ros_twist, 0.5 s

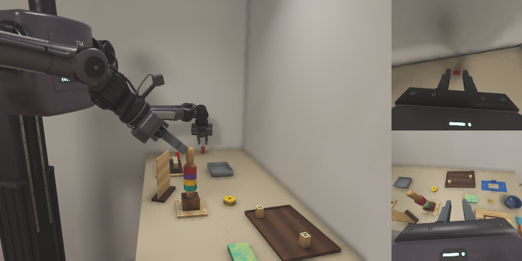R 496 -103 289, 61 42 -67, 57 -82 0, 27. L 367 711 68, -7 48 -88, 99 14 0, 29. Base. Camera 689 -700 475, -24 94 -23, 97 25 0

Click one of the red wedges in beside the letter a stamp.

right_twist: {linear: {x: 0.000, y: 0.000, z: 0.000}, angular: {x: 0.00, y: 0.00, z: 0.00}}
right_gripper: {position: 0.027}
left_twist: {linear: {x: 0.001, y: 0.000, z: -0.047}, angular: {x: 0.01, y: 0.01, z: 0.05}}
left_gripper: {position: 0.029}
cmd_vel: {linear: {x: 0.000, y: 0.000}, angular: {z: 0.000}}
